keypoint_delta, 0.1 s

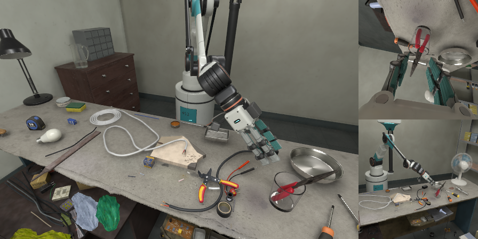R 249 347 387, 60 69 -40, 51 5 86, 51. Camera 521, -1 53 85, 100 1 0

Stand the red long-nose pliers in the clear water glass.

R492494505503499499503498499
